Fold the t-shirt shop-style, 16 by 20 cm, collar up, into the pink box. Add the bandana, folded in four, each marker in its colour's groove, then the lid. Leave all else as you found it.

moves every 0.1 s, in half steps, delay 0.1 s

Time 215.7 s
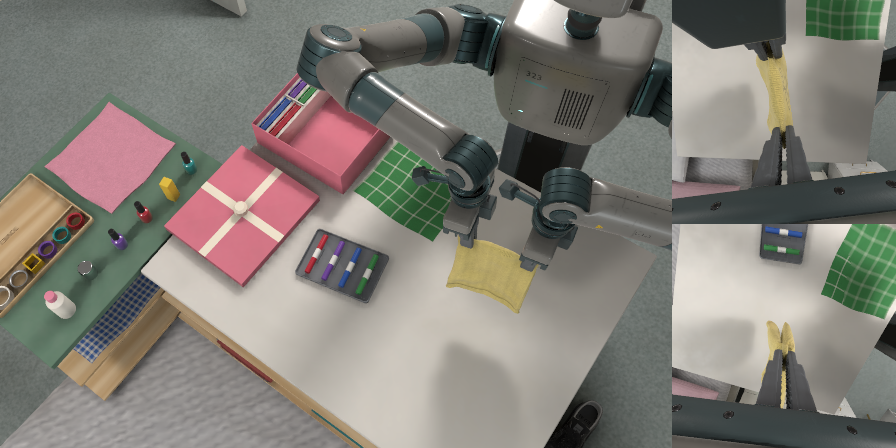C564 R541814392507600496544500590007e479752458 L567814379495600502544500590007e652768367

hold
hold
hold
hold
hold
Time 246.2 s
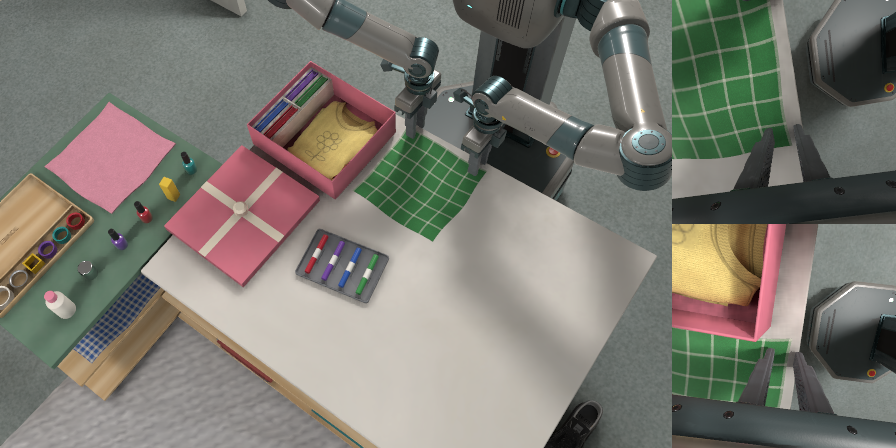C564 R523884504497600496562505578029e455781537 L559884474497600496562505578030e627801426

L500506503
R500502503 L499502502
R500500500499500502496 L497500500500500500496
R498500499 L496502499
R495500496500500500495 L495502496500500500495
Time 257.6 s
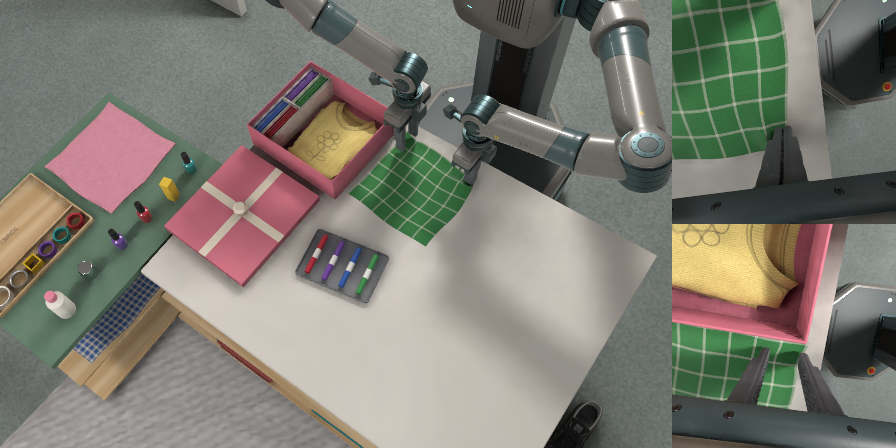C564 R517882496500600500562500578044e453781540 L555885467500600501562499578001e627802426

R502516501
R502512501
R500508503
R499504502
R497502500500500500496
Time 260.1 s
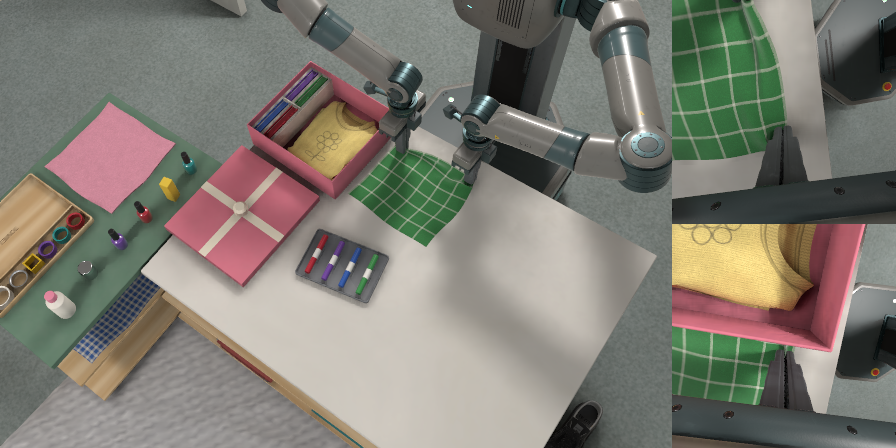C564 R514885492500600500562500578002e452784539 L555885467500600501562499578001e627802426

R497500497
hold
hold
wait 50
R499492502 L500488500
R499484502e503486503 L498474499
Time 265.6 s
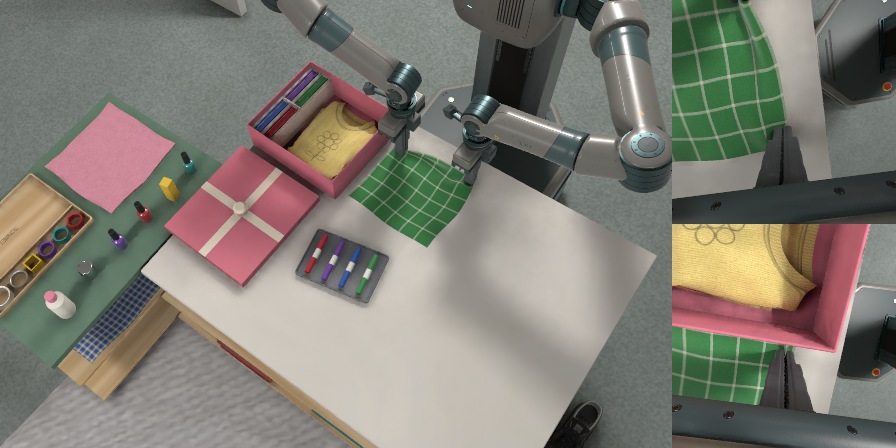C564 R513885492500600500562500578002e452784540 L555885467500600501562499578001e627802426

R498476499 L497464497e500472503
R498474499 L495460496e500470503
R497476497 L492462493
R494478495501500498500 L491464489501500498500
R491478492505500497500 L488466487504500495500
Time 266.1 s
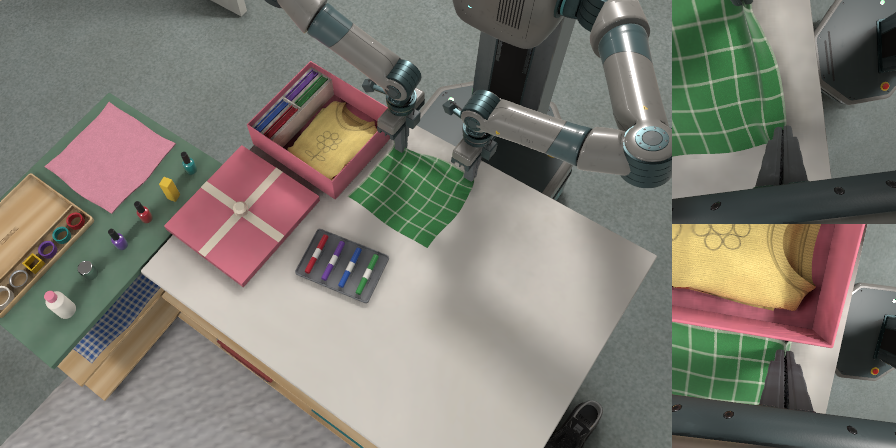C564 R513881491500600500562500578002e452781541 L553878466500600501562499578001e627796426

R489478491508500494500 L488466484505500494500
R488480489509500492500 L485466481508500494500
R488480489509500492500 L483468480509500492500
R489482488509500492500 L480470477511500491500
R488482487509500492500 L479474476511500491500
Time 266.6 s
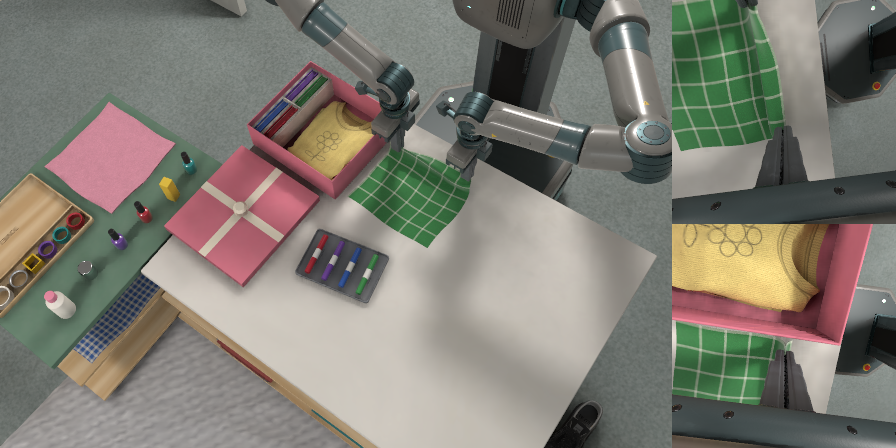C564 R510877488504600506562493578002e451781542 L551872462504600506562493578001e625794427

R486484485511500491500 L477476475509500492500
R485484484511500491500 L477476472509500492500
R483486483509500492500 L475478470509500492500
R483488483509500492500 L475480468509500492500
R482490481509500492500 L474484469509500492500
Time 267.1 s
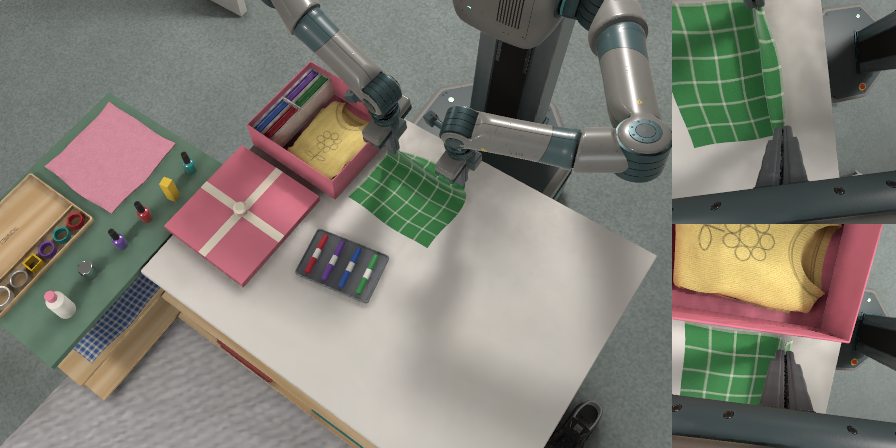C564 R507874485510599514561483577002e451784541 L546867456510598514561483577001e621793427

R482490481509500492500 L474488466509500492500
R483492480509500492500 L474490466509500492500
R480494480509500492500 L472492465508500491500e455504506
R480496480509500492500 L472494465508500491500e454502507
R480496480509500492500 L471496467508500491500
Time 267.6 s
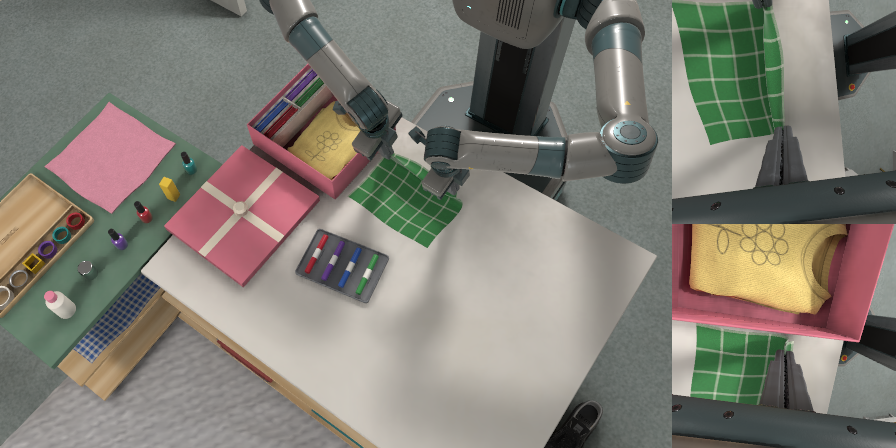C564 R504872480516596521560474576002e452787538 L540865448516596521560473575001e613794428

R482498481509500492500 L472500465509500492500
R482500481509500492500 L472502465509500492500
R482502481511500494500 L474506466509500492500
R482504481509500492500 L474508469509500492500
R483506483509500492500 L474512469509500492500
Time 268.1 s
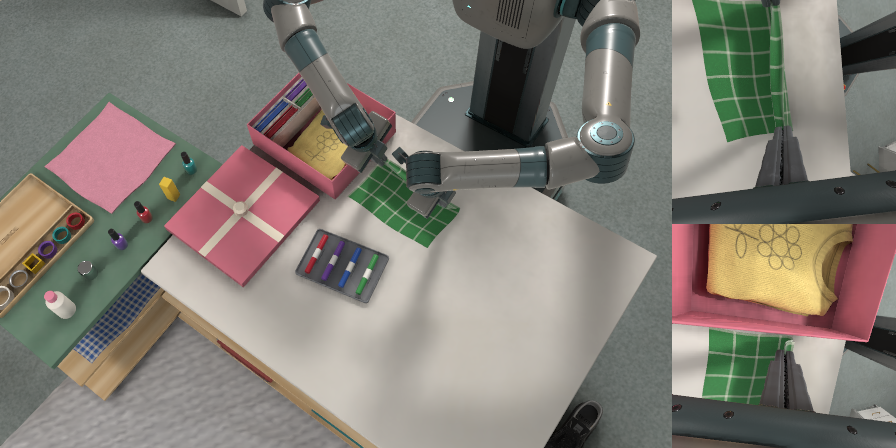C564 R499872476522594528558465573002e455792534 L534866441522593529558464573001e603797430

R483508483509500492500 L477514469508500491500
R483508483509500492500 L477516472508500491500
R485510484509500492500 L478518473508500491500
R486512488511500494500 L481520476509500492500
R486512488511500494500 L483522477509500492500
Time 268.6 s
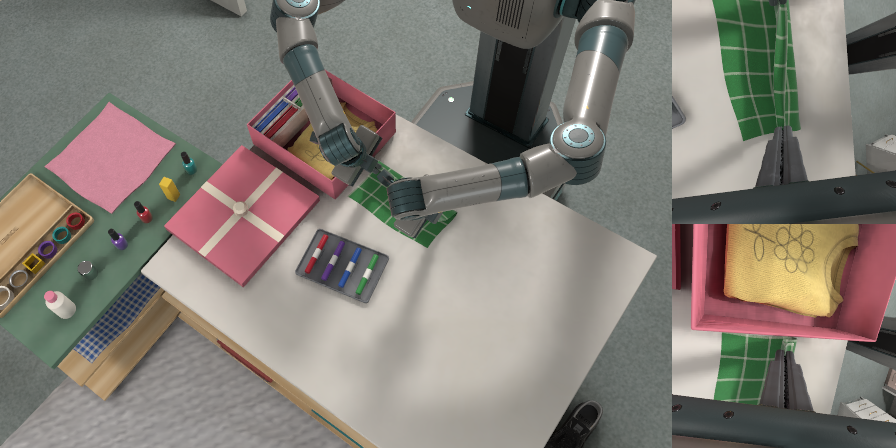C564 R496875471527590534556456570002e458797529 L529869434527589535556455570001e592802433

R488514489509500492500 L484524478508500491500
R489516491509500492500 L486526480508500491500
R491516492509500492500 L488528484508500491500
R492518493511498494500 L489530485507500492500
R494518498510498495500 L494532489505502494500
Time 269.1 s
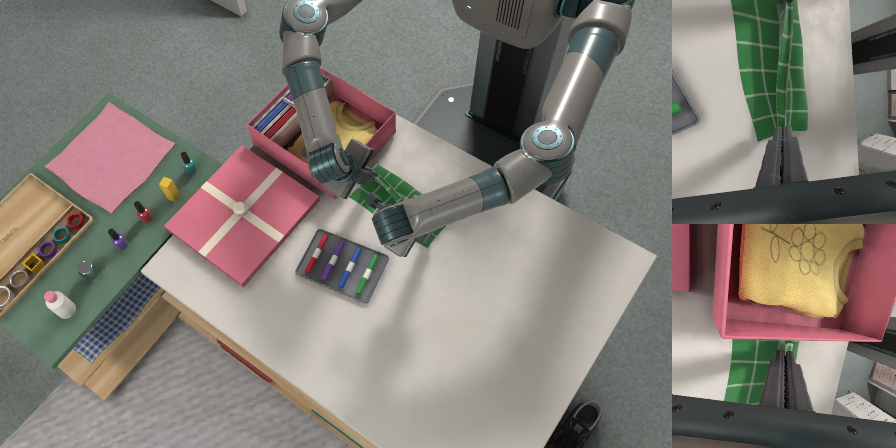C564 R494878469533585541553448567002e463804524 L525875429532585542553447566001e580809438

R496518499 L495530490504502495500
R497518500503500497500 L497532495
R496518502 L498530499
L503522500498500499500
hold
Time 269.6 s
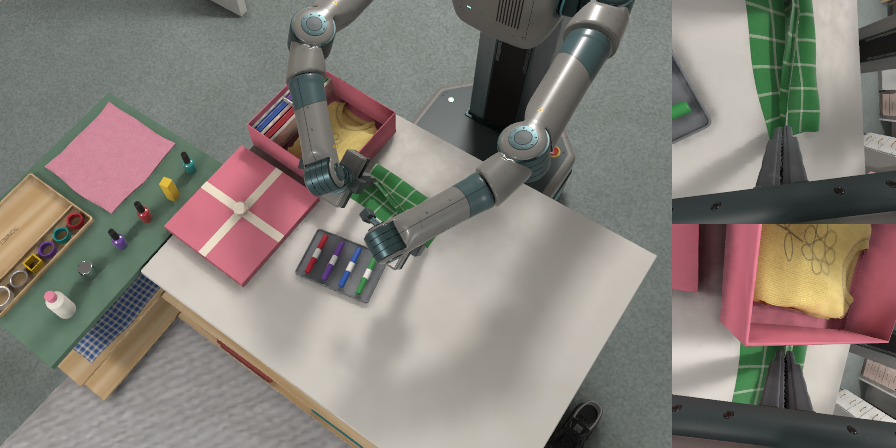C564 R493882468535583544552444565002e465808522 L524882428534583545552444564001e573814442

R500502503
hold
L502498501
hold
hold
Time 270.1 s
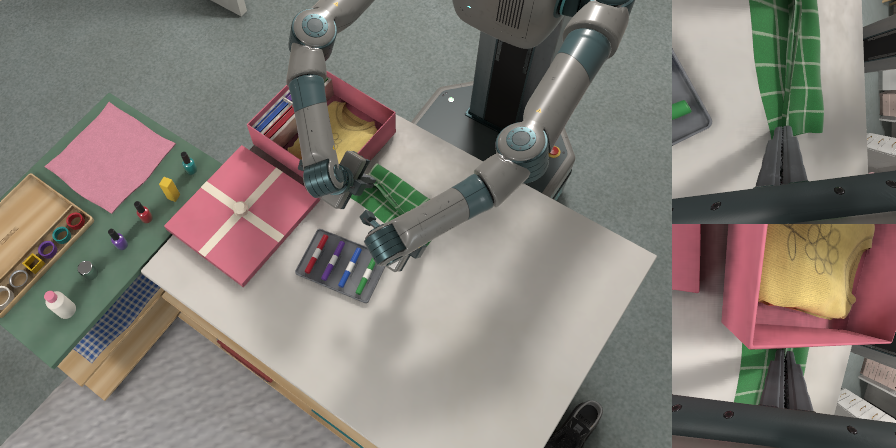C564 R493882467535583544551444565002e465808522 L524883427534583545551444565001e573815442

hold
R500498506500498503508 L503494503497500500510
R500496506496498505512 L505492504495500503513e515486492
R502494504487500512500e483470517 L503492503485500511500e545470473
R502494501477500520500 L502494501477500520500
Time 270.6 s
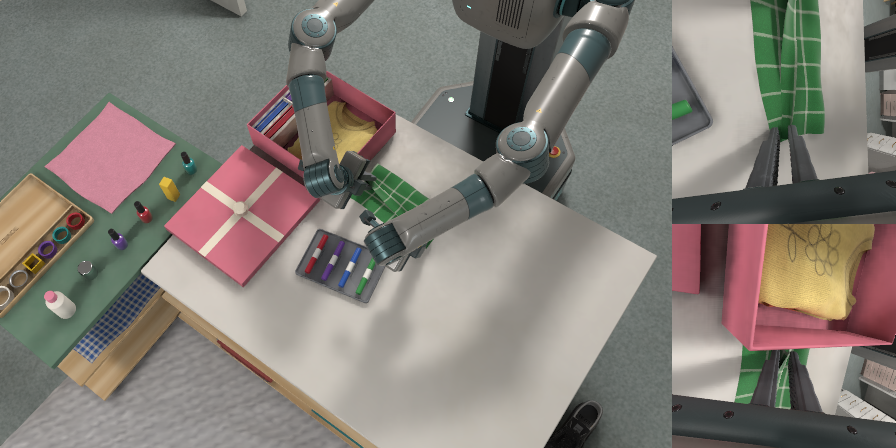C564 R493882468534584543552445566014e464806523 L524882427534584543552445566014e576812440

R495496496470500525500 L500498500470500525500
R488500487468500525500 L495500496469500526500
R480502477466500526500 L491502492468500528500
R477506472466500526500 L488504489468500528500
R474506466468500525500 L488504487471500527500
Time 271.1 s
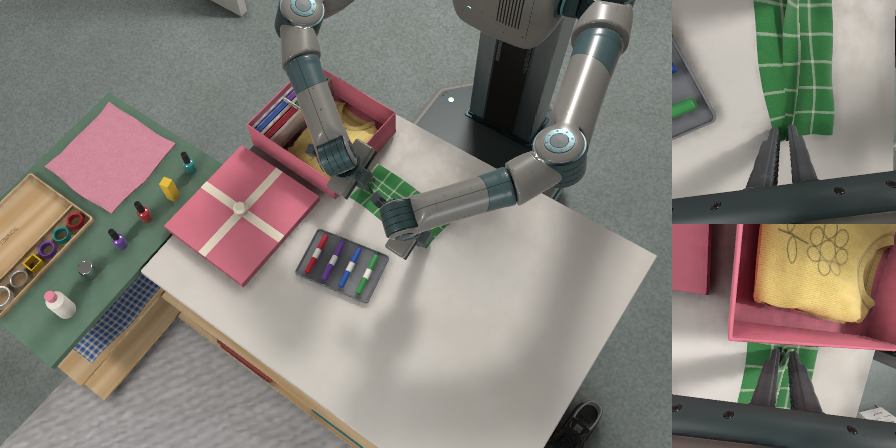C564 R490882465518595524559470575014e458796530 L523883426519595523559470575014e593805432

R472504465470500522500 L486502485473500524500
R471502464476500519500 L486502485477500520500e529486491
R471500467481500515500 L486500485481500515500
R472498468484500512500 L488500487485500514500
R475494470485500511503 L489496488487500512503
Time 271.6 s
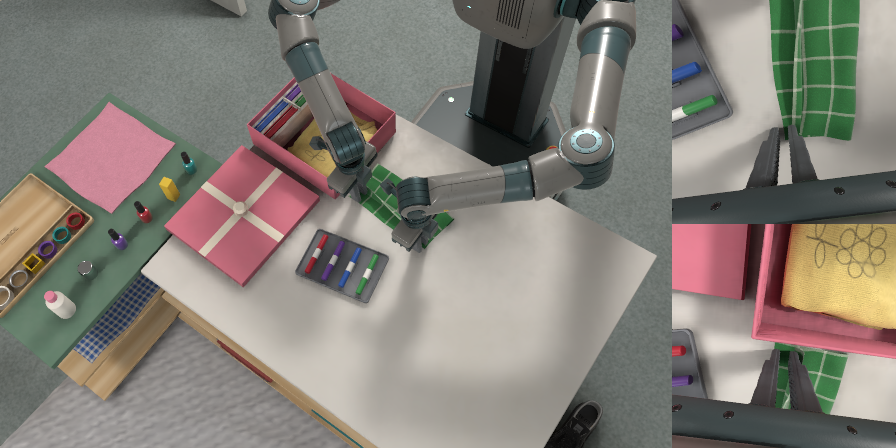C564 R485884458504600506562493578014e457793532 L520884423505600506562493578014e601802430

R483482480488500508503 L491482489
R489468488493500505505 L492466493493500505505
R496446499 L498444499
R503430505500500500508 L503428505499500502508
R512412516e504446514 L512412516
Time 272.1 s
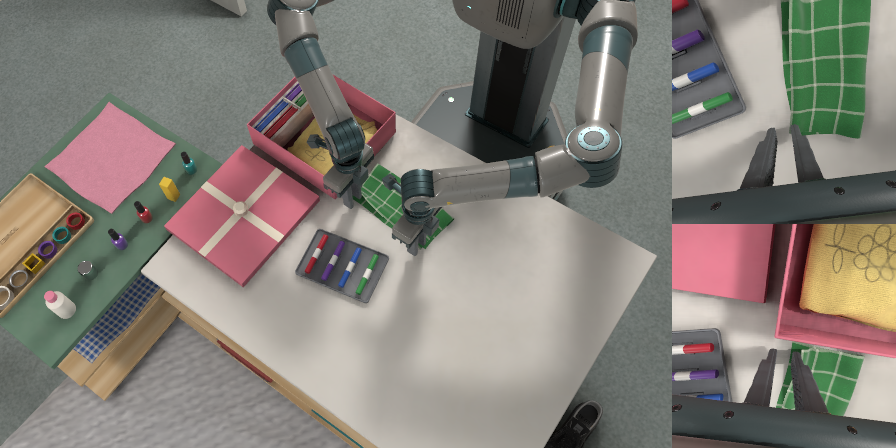C564 R482878454500600500562500578030e456788533 L519878421500600500562500578030e603798430

R520408526500500500500e504440517 L520408526
R517428523e502458513 L517430523
R511460515 L511460515
L503486505501500498500
hold
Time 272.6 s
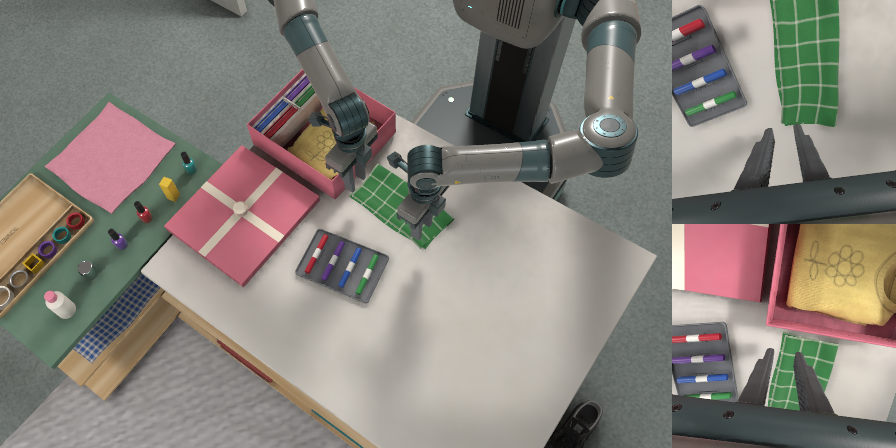C564 R485864457500600500562500578030e456780536 L521864424499600500562501578030e607791430

hold
hold
hold
hold
R500498503 L503498503
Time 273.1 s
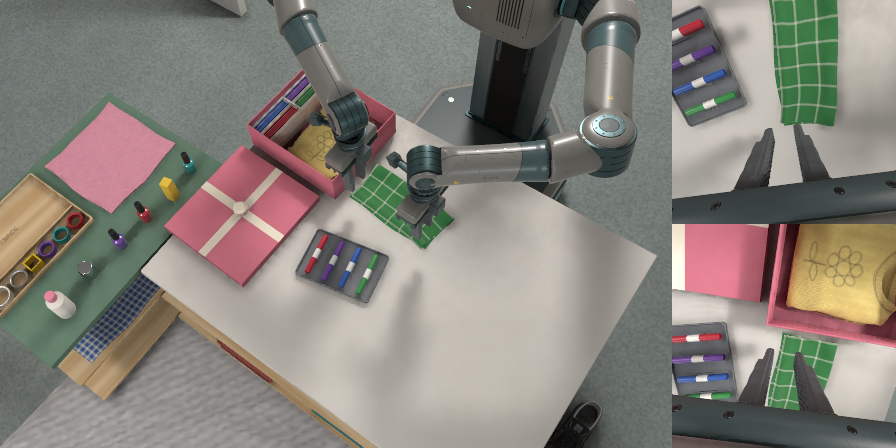C564 R484864457500600500562500578030e456780536 L521864424500600500562500578030e606791430

hold
hold
R503496503
L500496503
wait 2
R499492504500498500500 L502500504500494500500
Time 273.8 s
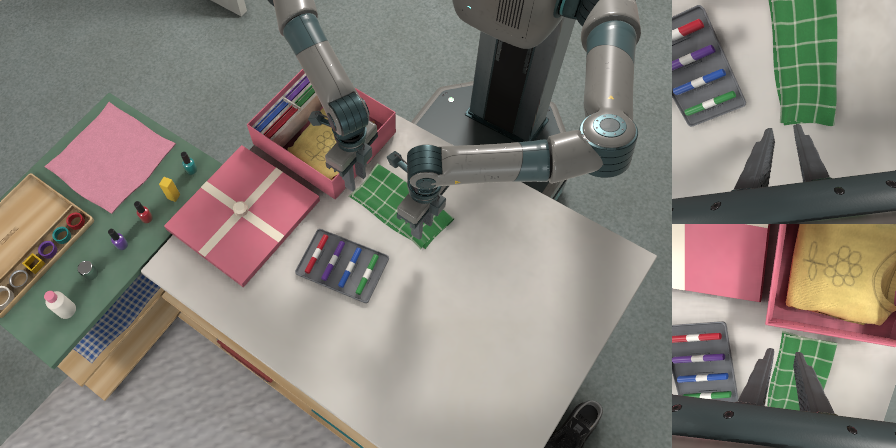C564 R485864457500600500562500578030e456780536 L522864424500600501562500578030e607791430

R499484507500494500500 L502500507500488500503
R498474509500490500500 L502502510500484500500e496496502
R498470511500486500500 L502502510500480500500
R495466514500486500500 L501502511500476500500
R494464516500484500500 L501504511500474500503
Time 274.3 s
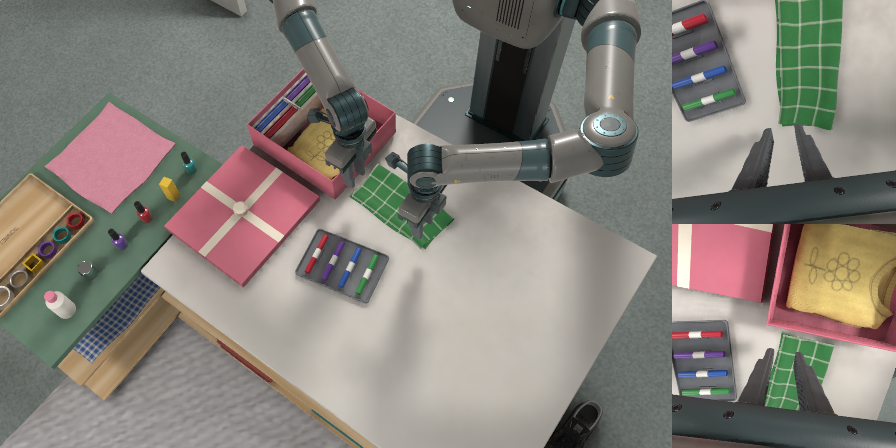C564 R484860458500600500557500582030e456777538 L522865425500600501554500584033e607790430

R490460518500482500500 L501504511500470500500
R489458522500480500500 L502506513500468500500
R486456525500480500500 L502506515500466500500
R485456529500480500500 L502506515500466500504
R481456531500478500500 L502506515500464500500
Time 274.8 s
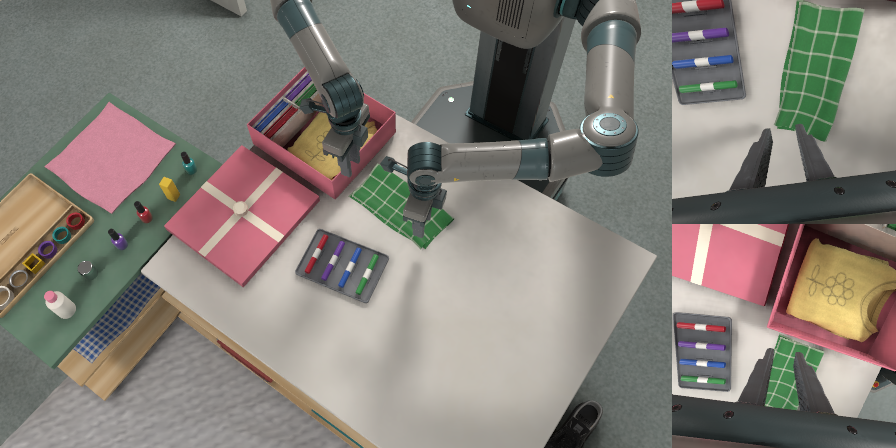C564 R482852462500600500546500589030e453774543 L522866427500600501534500594040e607790430

R478456534500476500503 L504508514500462500500
R476458537500476500500 L504510514500460500500e496498502
R473460540500476500500 L504510514500458500503
R470464543500474500500 L504510514500458500500
R468466546500474500500e480490541 L504510514500458500500
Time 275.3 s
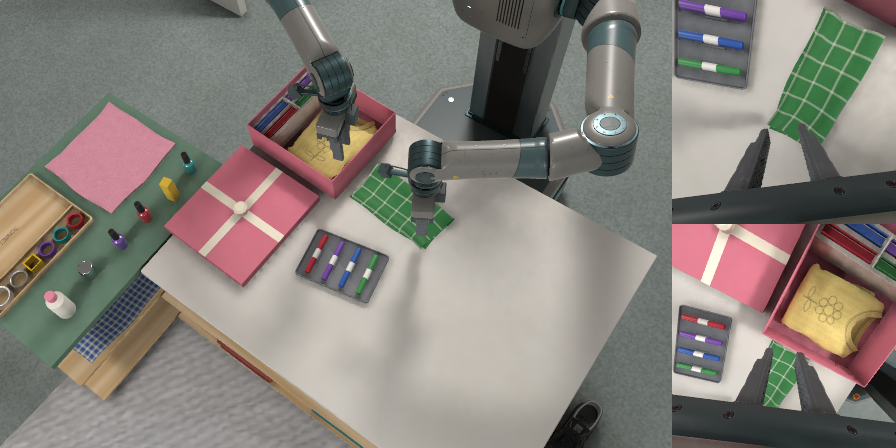C564 R477844469500600500530500595033e449771551 L522868430500600500507500600043e607790430

R468474549500474500500e479492543 L505512512500456500500
R465480552502472501500 L506512511500456500500
R464486553502468501500 L506512511500458500500
R461490554500466500503 L506512508500462500500
R458494557500460500500 L506512508500466500500
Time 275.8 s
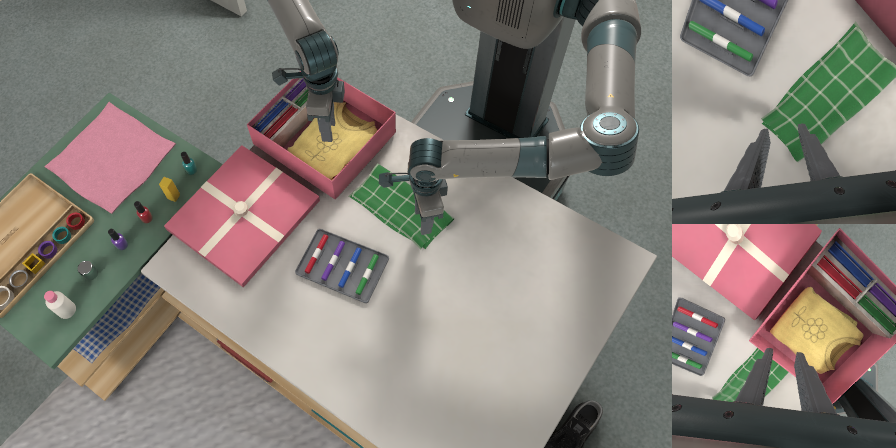C564 R469839479499600500510500600034e443770562 L523871432500600500476500597043e608790430

R453498560500456500500 L506512508500470500500
R449498567502454501500 L508514509500474500500
R447498570503452500500 L508514509500474500500
R444498573503452500500e472518571 L506514508500476500500
R440498575500454500500e474518575 L506514508500476500500
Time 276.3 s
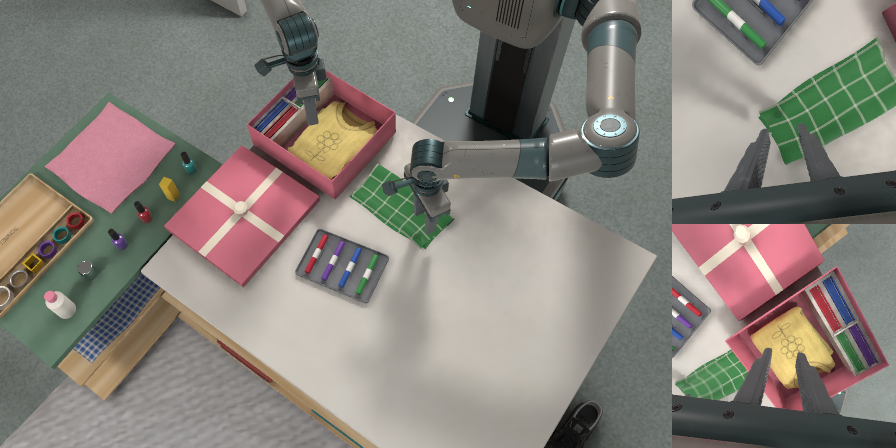C564 R459839492500600500478500597036e436774576 L524874434500600500456500590043e608791429

R439498576500456500500e477516578 L506516508500476500500
R437498578500456500500 L508516507500476500500
R436498579502458501500 L508516507500478500500
R436498579502460501503 L506514505500478500500e497502500
R439500576502462501500 L506514505500480500500
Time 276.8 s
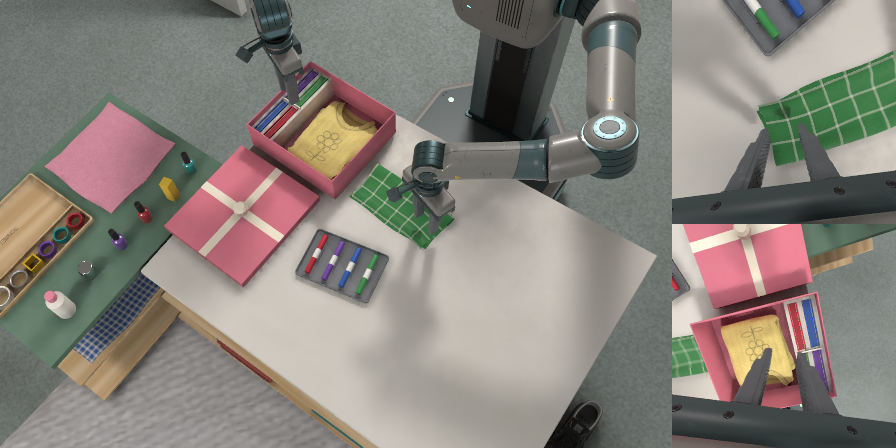C564 R445839507500600499448500585036e431778594 L525878435500600500441500581043e609793429

R440498575502462501500 L506512505499480502500
R442498572500466500500 L506512505500482500500
R446498567500468500500 L505512504500482500500
R450498563502470501500 L505510504500484500500
R453498557502472501500 L505510504500486500500
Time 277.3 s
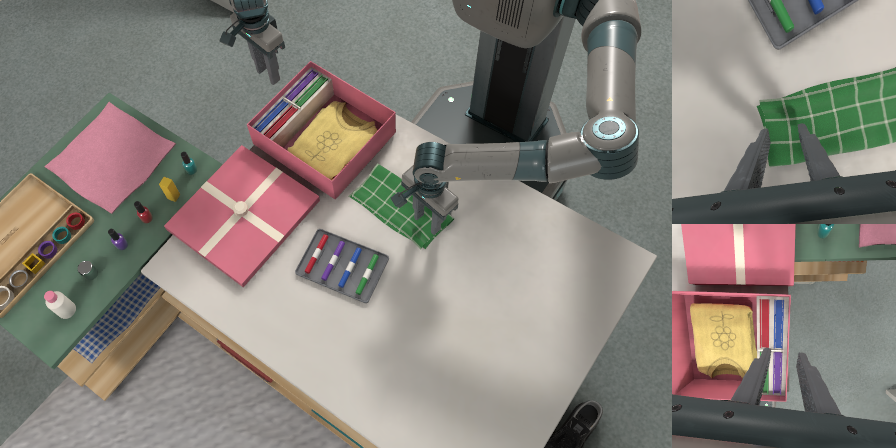C564 R432839522500600499428501569039e430784608 L526881436500600500431500572043e609793429

R458498551502476501500e501508538 L505508504500488500500
R465498543500480500500 L504508501500490500500
R476496530 L503504503
hold
R498496506502498501500
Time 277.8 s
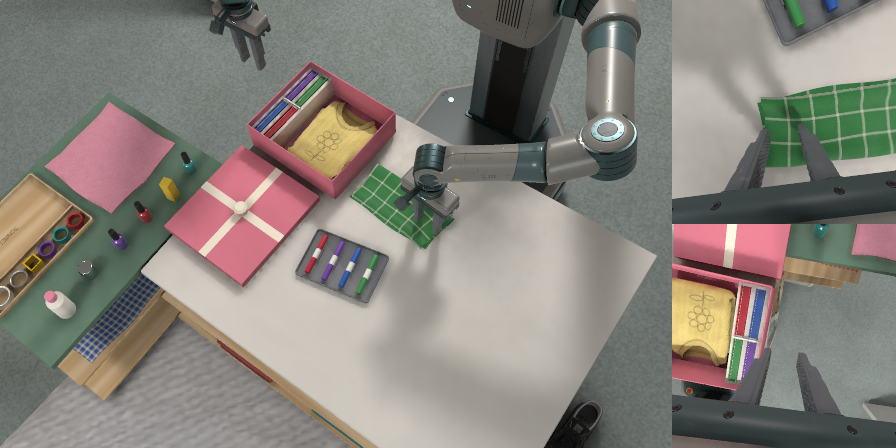C564 R424839531500600499418501558039e430785616 L526883436500600500425500567043e608794429

hold
L503498500
R504498501
hold
L503498500
R503498500 L504498498
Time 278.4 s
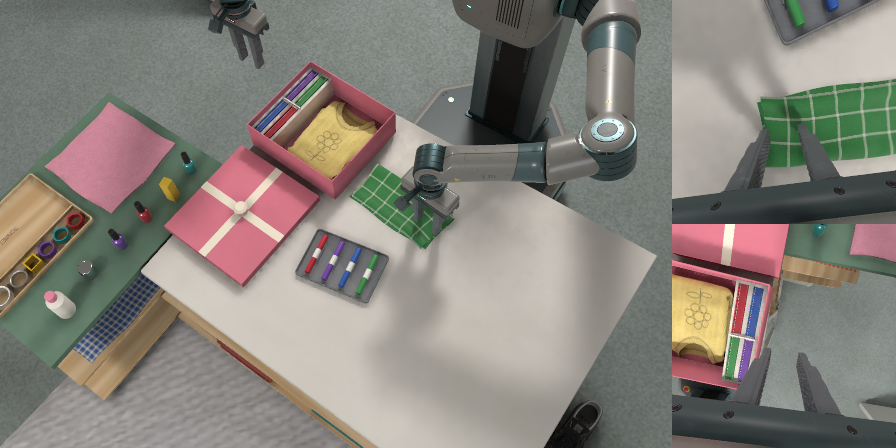C564 R424839532500600500418500557039e430785616 L526883436500600500425500567043e608794429

hold
hold
hold
L503506500
L503512500
L503514500
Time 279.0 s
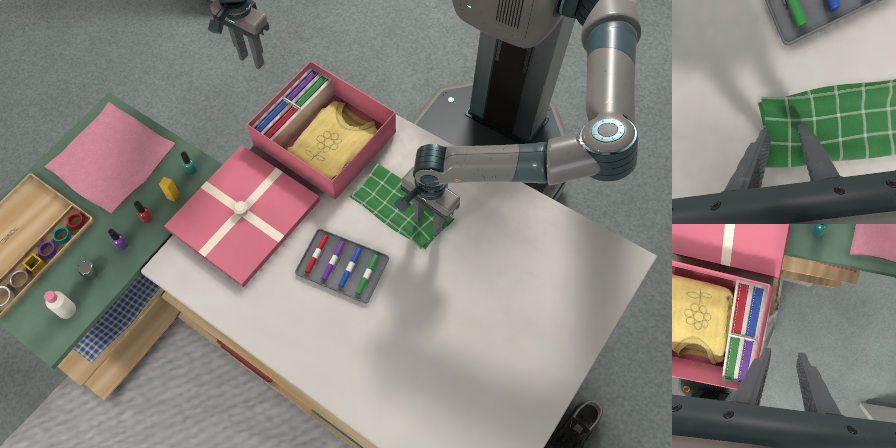C564 R424839532500600500418500557039e430785616 L527884436500600500425500567043e609794429

L503512500
L502506501
L500502503499500502497
L499500504
L499500504502500501494
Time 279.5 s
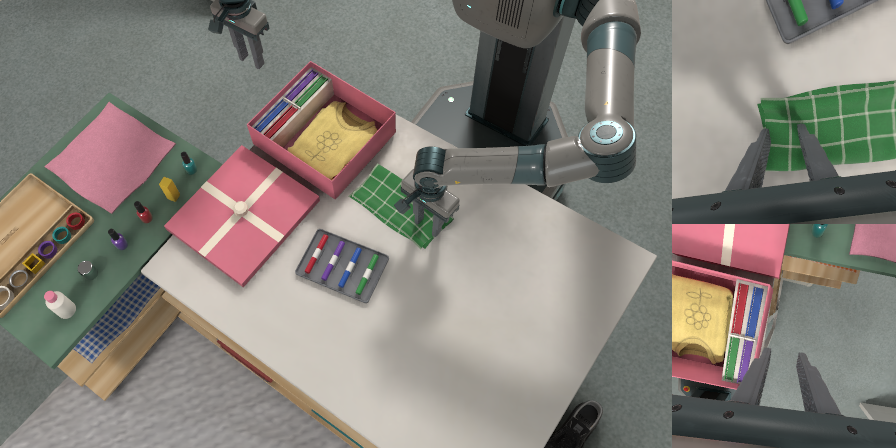C564 R424839532500600500418500557039e430785616 L526885436500600499425500567040e608795429

L499500504
L497500503500498500496
L498500506
L498500506500500500496
L499500504
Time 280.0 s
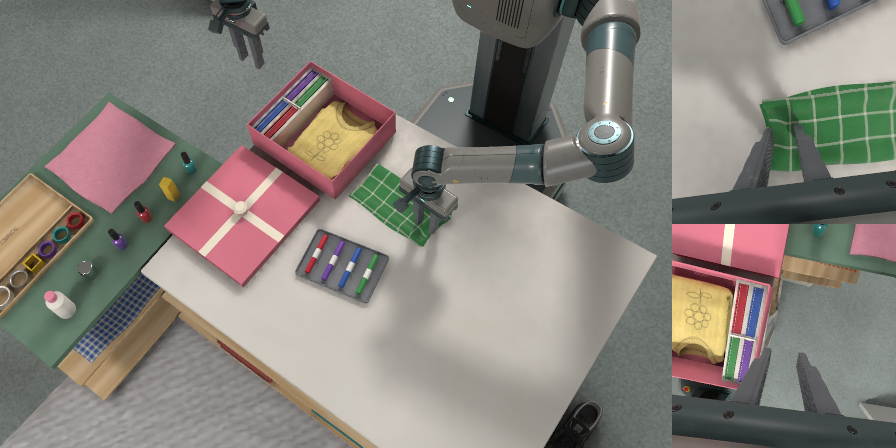C564 R424839532500600500418500557039e430785616 L525885437500600500425500566027e607795429

L497500503502500501496
L497500503
L498500506500500500496
L498500506
L498500506500500500496
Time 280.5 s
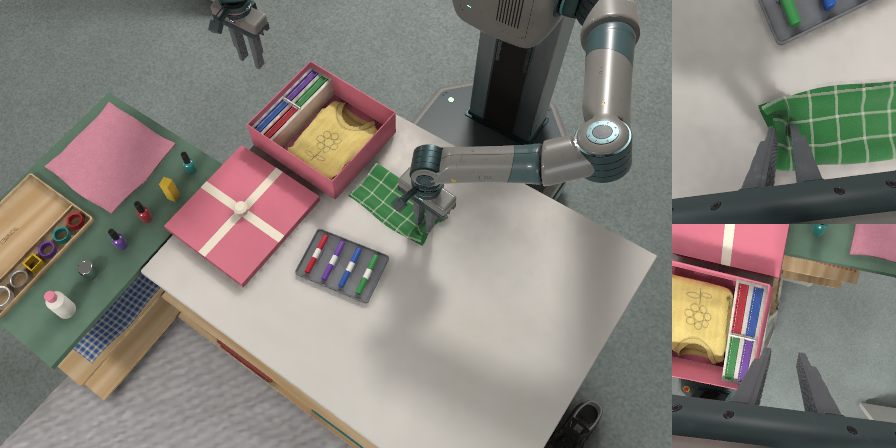C564 R424839532500600500418500557039e430785616 L524885438500600500425500566020e606796429

L499500504
L499500504499500502496
L499500504
L498500506500500500497
L496500505
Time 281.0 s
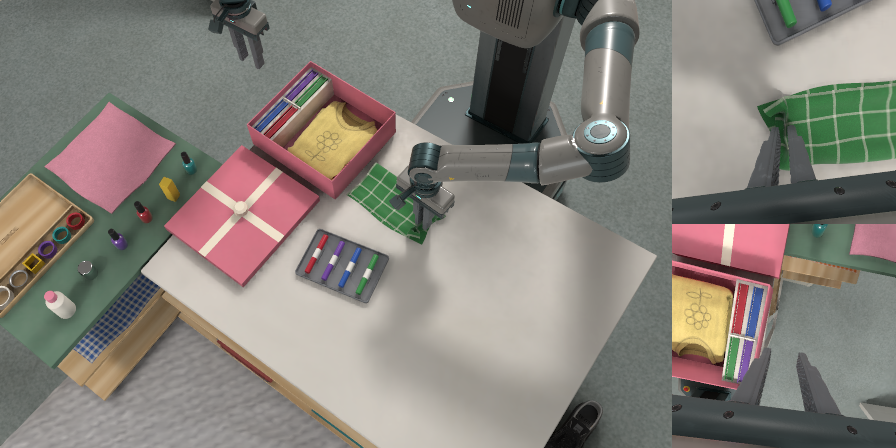C564 R424839532500600500418500557039e430785616 L524885438500600499425500566008e606796429

L496500505502500501495
hold
L499500504
L500500503
hold
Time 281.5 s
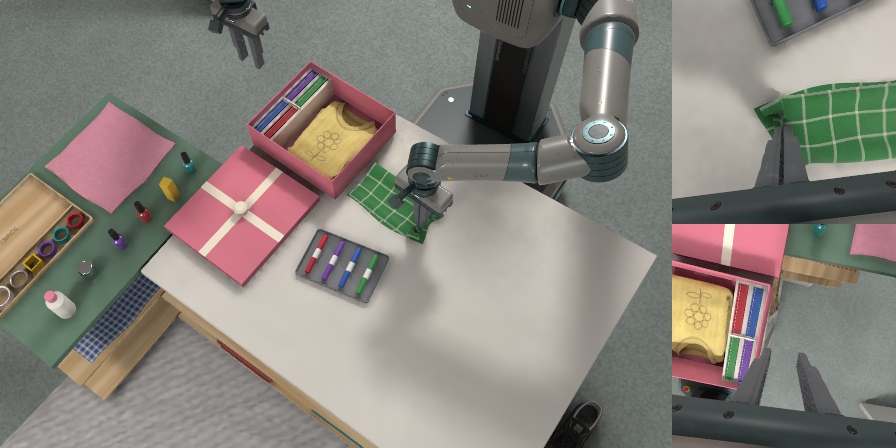C564 R424839532500600500418500557039e430785616 L523885439500600500425500566002e605796429

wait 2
L502496501
L500490503
L500484503e492488503
L499480504
L499476504
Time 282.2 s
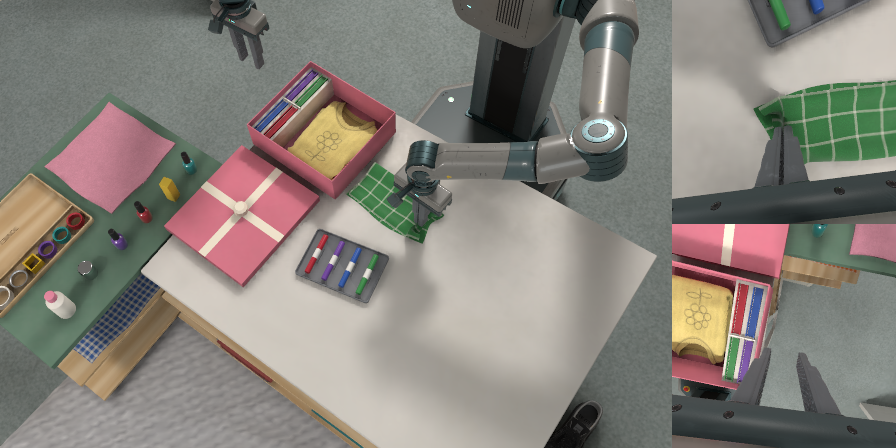C564 R424839532500600500418500557039e430785616 L522883440500600500425500566002e605794430

L499474504
L497474503
L497476503
L499478502
L500482503
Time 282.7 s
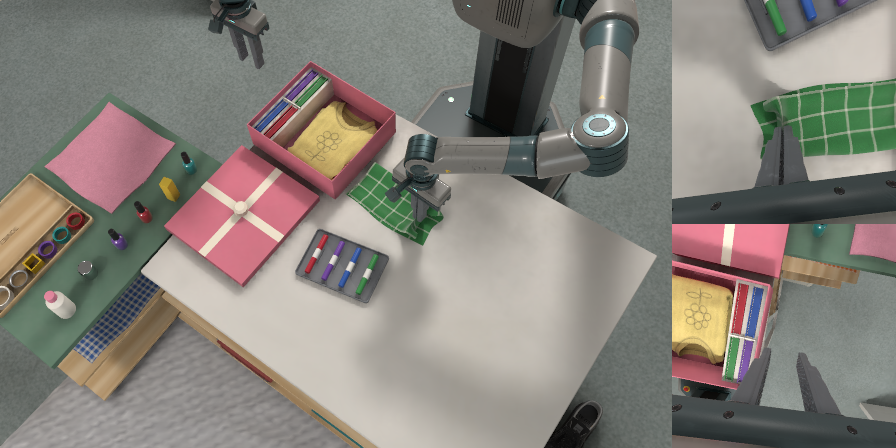C564 R424839532500600500418500557039e430785616 L521879440500600500425500566002e604792430

hold
hold
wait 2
L504508498
L508520497
L511532494
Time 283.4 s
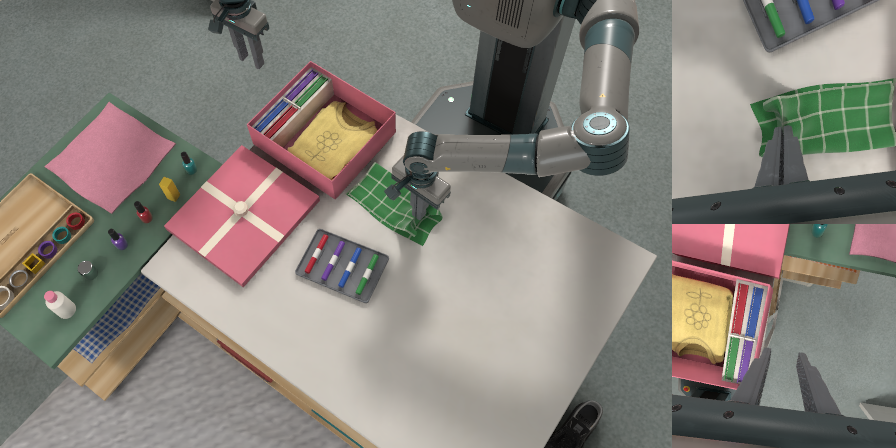C564 R424839532500600500418500557039e430785616 L521878440500600500425500566002e604792430

L511534494
L510528495
L507518495500500500510
L508508497
L511502494500500500514
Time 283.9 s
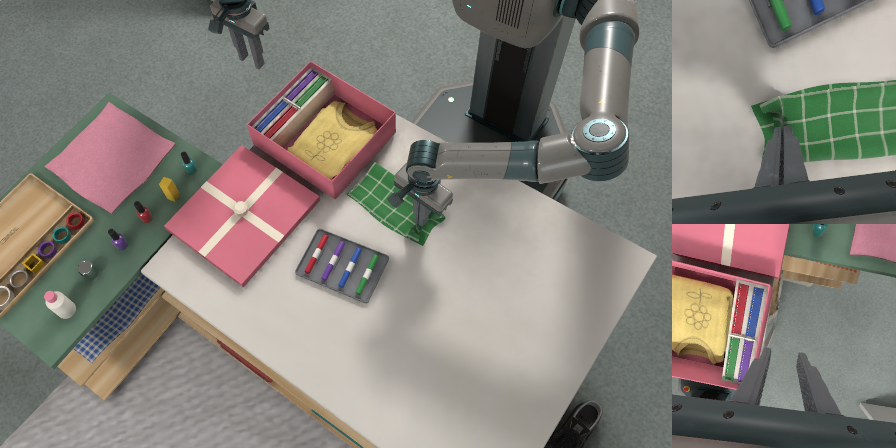C564 R424839532500600500418500557039e430785616 L523884439500600500425500566012e605795429

L514500491
L516500488500500500514
L516498488
L517496486500500500512
L515490489
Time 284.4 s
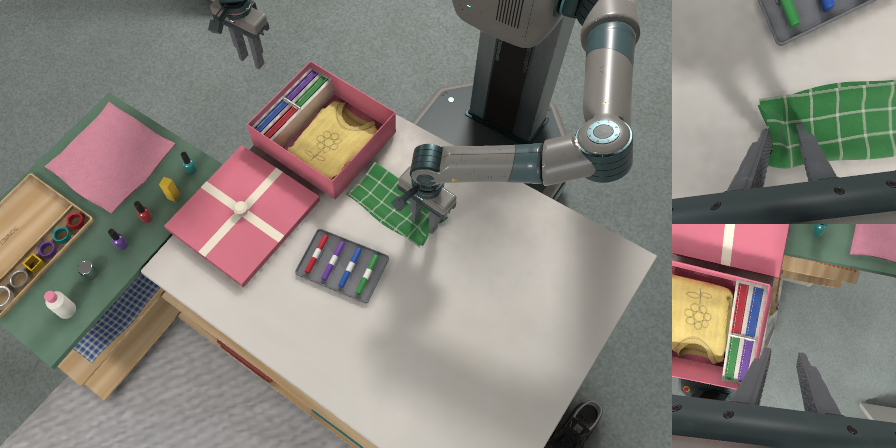C564 R424839532500600500418500557039e430785616 L525884437500600500425500566050e608795429

L514482491499500502510e508490499
L508474497e504484501
L504470498e500480503
L503474500500500500500e497486503
hold
